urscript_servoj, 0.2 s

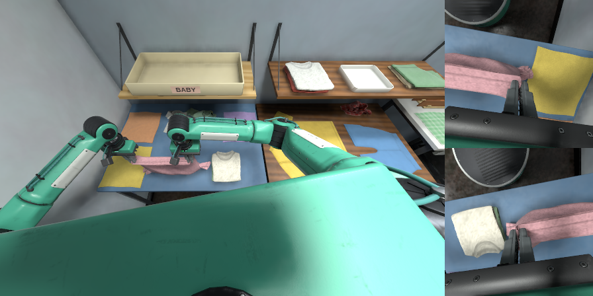R joints 53 8 -78 100 59 -100 96, 429 78 245, -9 1 -100, 18 98 0, 4. L joints 26 51 -36 113 58 -103 30, 476 333 243, -7 2 -100, 19 98 0, 3. Torso joints 833. Base. Camera 121 -10 847, 49 -9 -87, -18 -98 0
servoj([0.9262, 0.1468, -1.3599, 1.7512, 1.0370, -1.7516, 1.6737]) # right
rq_move(246) # right
servoj([0.4453, 0.8910, -0.6289, 1.9679, 1.0139, -1.7937, 0.5278]) # left
rq_move(247) # left
set_torso([0.833])
set_base([0.000, 0.000, 0.0000])

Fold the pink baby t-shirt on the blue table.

servoj([1.0080, 0.1463, -1.3709, 1.7889, 1.1106, -1.7699, 1.7272]) # right
rq_move(250) # right
servoj([0.5326, 0.9500, -0.6662, 2.0144, 1.1018, -1.8009, 0.5748]) # left
rq_move(250) # left
set_base([0.000, 0.000, 0.0005])
